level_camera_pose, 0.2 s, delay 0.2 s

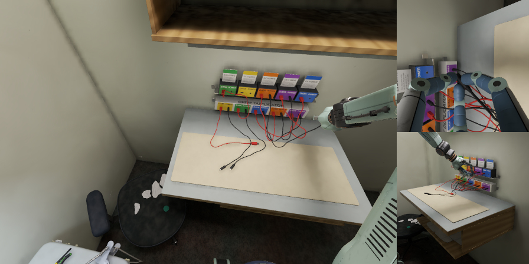R 549 508 492, 42 70 57, -55 70 -46, 10, tips 0 -19 147, 11 0 143, -10 -2 142. Base. Head 8 50. Camera 1555, 0 77 64, 100 0 0
R637627373542570557445570454010t500500500i500500500m500500500 B500500500 E500500

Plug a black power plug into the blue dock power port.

R639629388526571565464570438009i480497489m519498489
